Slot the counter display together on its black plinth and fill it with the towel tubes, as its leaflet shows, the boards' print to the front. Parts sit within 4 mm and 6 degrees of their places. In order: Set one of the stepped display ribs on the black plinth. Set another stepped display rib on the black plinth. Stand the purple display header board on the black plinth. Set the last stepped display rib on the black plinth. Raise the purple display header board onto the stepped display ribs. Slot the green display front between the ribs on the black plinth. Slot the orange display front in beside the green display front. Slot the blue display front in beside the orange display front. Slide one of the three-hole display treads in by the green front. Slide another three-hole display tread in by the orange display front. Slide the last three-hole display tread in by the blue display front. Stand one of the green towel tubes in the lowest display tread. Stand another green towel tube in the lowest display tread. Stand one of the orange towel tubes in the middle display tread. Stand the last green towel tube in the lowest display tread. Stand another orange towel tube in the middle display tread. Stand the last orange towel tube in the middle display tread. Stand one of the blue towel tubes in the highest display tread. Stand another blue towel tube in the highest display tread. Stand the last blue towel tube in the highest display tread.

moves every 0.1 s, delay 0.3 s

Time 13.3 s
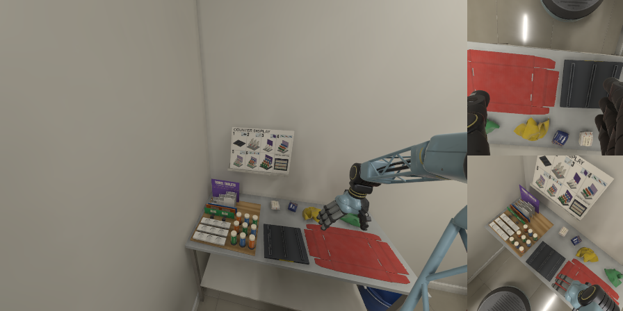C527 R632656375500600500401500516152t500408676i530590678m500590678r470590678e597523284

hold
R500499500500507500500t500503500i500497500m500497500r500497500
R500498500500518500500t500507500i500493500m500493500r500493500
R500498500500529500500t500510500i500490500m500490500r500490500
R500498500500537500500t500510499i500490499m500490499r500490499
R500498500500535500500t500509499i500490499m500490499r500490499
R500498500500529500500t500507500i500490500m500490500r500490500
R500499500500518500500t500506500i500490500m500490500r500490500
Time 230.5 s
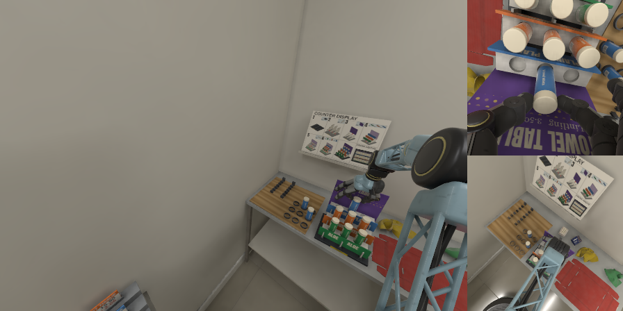C527 R673651410512597523412500548028t500473676i530594676m500525678r470598675e606537307

hold
R500500501499500500500
R500501502498500501500
hold
R501502501
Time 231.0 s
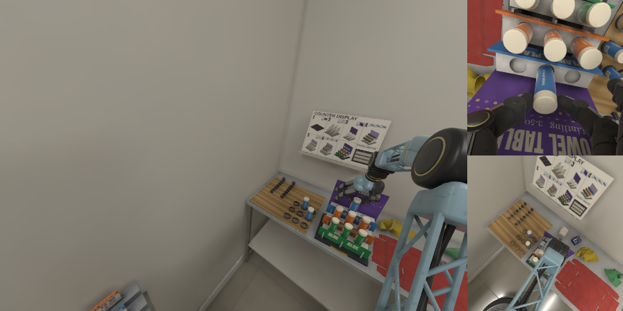C527 R673651410512597522412500548028t500473676i530594676m500525678r470598675e606537307

R500503500
R500504500
R499504500
R500503499
R500501500
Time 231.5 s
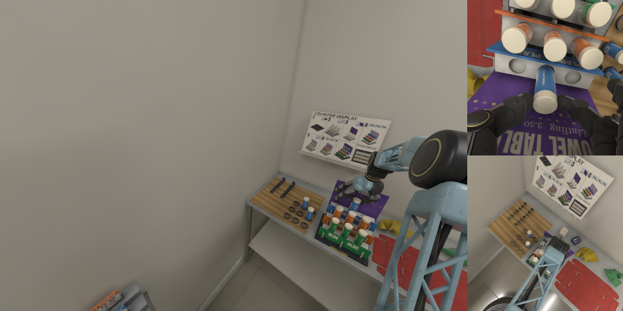C527 R673653411512597521412500548028t500473676i530594676m500525678r470598675e607538308

R500500500
hold
hold
R500502500t500508498m500488497r500499500
R500504500t500503499m500496499
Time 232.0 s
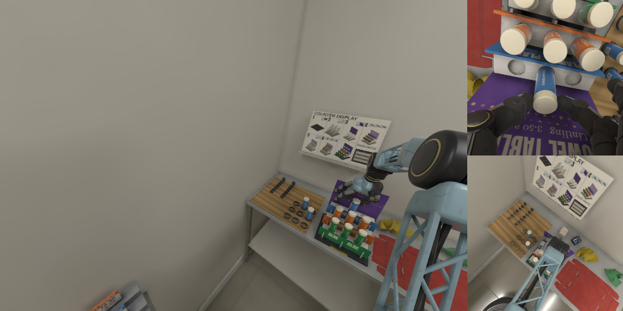C527 R673654411512597521412500548028t500473676i530594676m500525678r470598675e607538308

R500503500t500499500m500501500r500501500
R500501500r500501500
Rt500499500
Rt500499500m500500499
Rt500497500m500503500
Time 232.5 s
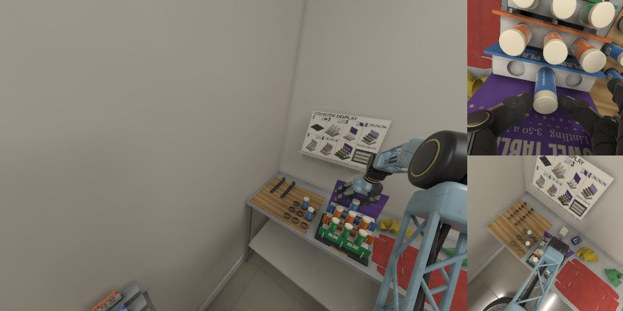C527 R673655411512597521412500548032t500472676i530594676m500527679r470598675e607538309

Rt500496500
Ri500502499r500502499
Rt500499500i500513494m500501500r500511494
Ri500520489r500515491
Ri500519488r500514491
Ri500514490r500512491
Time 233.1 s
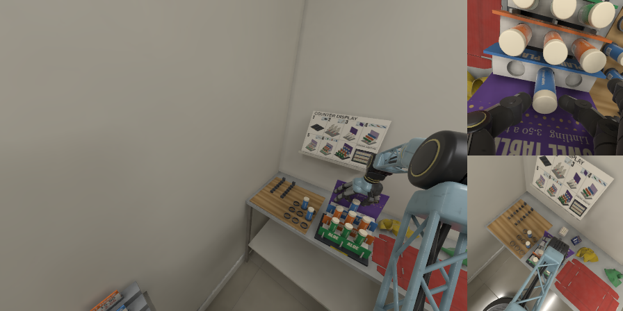C527 R673655411512597521412500548038t500468676i530598675m500529678r470601674e607538309

Ri500511491r500512491
R500495500t500498500i500508494m500502500r500509492
R500486500i500505496r500506495
R499477498501499499500t500498500
R496473493503497499500
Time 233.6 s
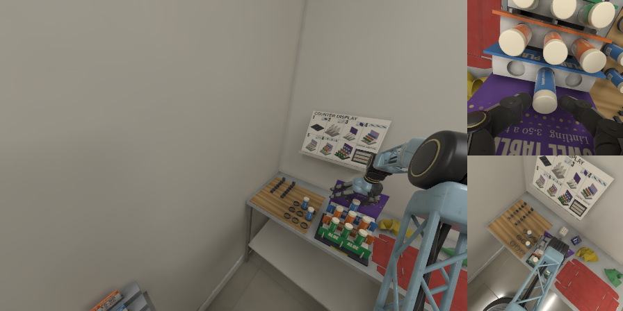C527 R673654411512597521412500548039t500468676i530622659m500530678r470621660e607538308

R490477493504496498500
R482487500505496498500
R471499512505496498500
R461508523504496498500
R455516530504497498500
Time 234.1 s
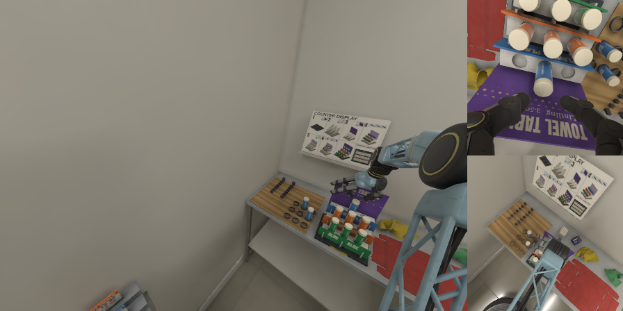C527 R669643410513595528410500544042t500466676i530625657m500531678r470625657e602532301

R453524534504496498500
R456531534504496498500
R461536535505496498500
R465538538505496499500
R471539541504497499500
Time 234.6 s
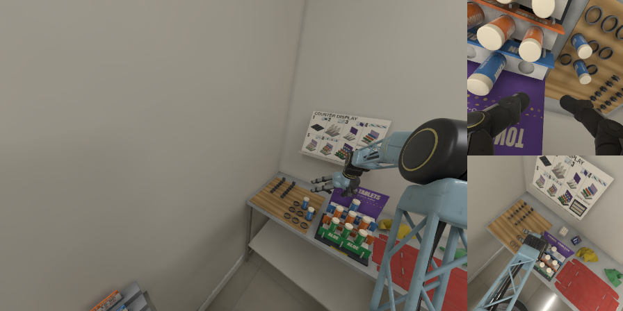C527 R646653425514592536407500537042t500466676i530624657m500532678r470625657e596533308

R477538543503498499500
R481538541503498499500
R488535532
R495529517
R498519506
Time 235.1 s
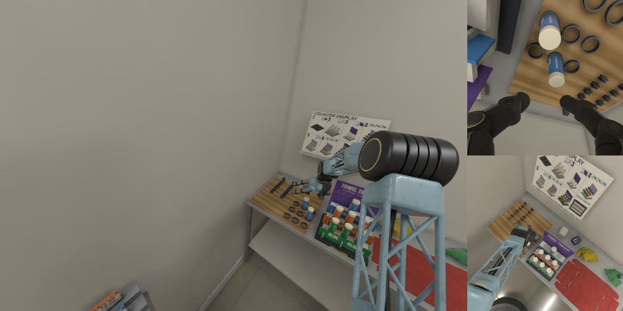C527 R631674447514590542405500532042t500466676i530624657m500532678r470625657e593546328

R500508501
hold
hold
hold
R500505500
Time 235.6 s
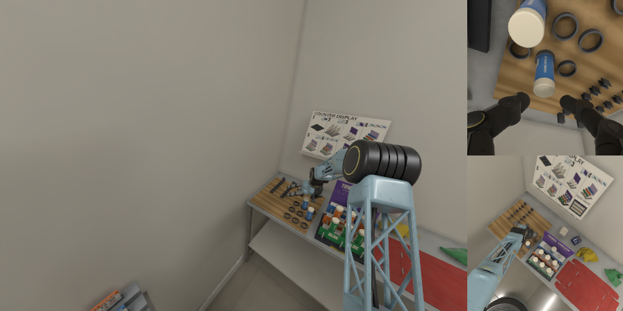C527 R629683452514589543405500532042t500466676i530624657m500532678r470625657e593552334

R500510501
R500512501
R500510501t500502500m500498500
R500509500t500506500m500494500
R501508500t500509500
R500505499t500505500m500494500
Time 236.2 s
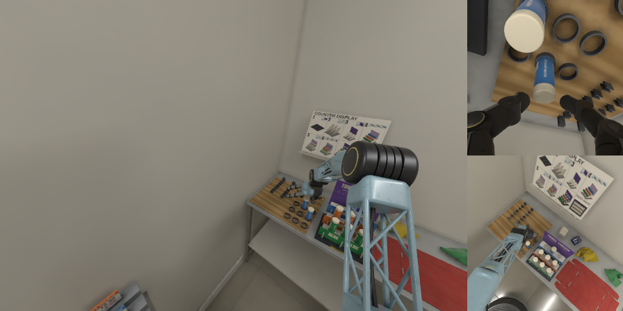C527 R629687453514589543405500532042t500466676i530624657m500532678r470625657e594554336

Rt500505500m500494500
R500500500t500502499m500495498
Rt500506498i500497503m500490497r500497503
Rt500510496i500493506m500485494r500493506
Ri500492506r500491507
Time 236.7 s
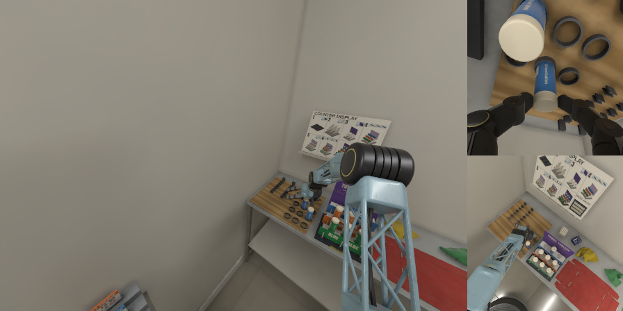C527 R629689453514589543405500532030t500472676i530624657m500526679r470625657e594555337

R500495500t500511497i500492506m500485495r500490508
R500485500t500510497i500492506r500493505
R501471495i500492505r500497502e496484486
R504458488500499500500i500492505r500498501e497475477
R509450478i500492505r500497502e501469466
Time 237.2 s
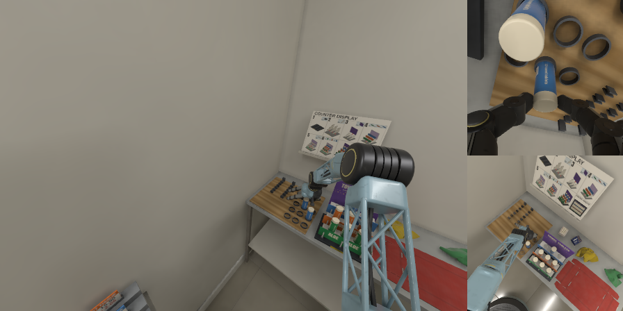C527 R629688453514589543405500532028t500473676i530615665m500525678r470611668e594554335

R513448468500499501500i500492505r500496502e505467458
R515450462500498501500i500492505r500496502
R517450459
R519451459500499501500r500495502
R521452460
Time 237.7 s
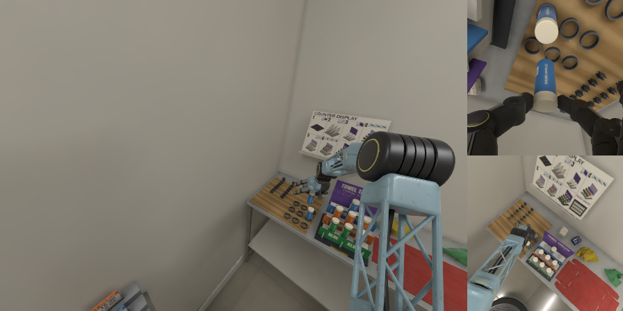C527 R634664442514589544405500531028t500473676i530602673m500525678r470606671e594538317

R526456459r500494503
R530462457499499500500i500500499r500494503
R535471454
R541479452i500499500
R544488456i500497501
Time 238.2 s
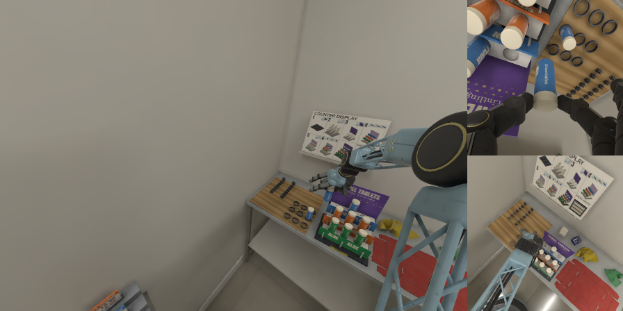C527 R646639419513589544404499529028t500473676i530598675m500525678r470599675e595525292

R547495462499499500500
R546505476
R544515492500499500500
R537527507500499500500
R530537515500499499500
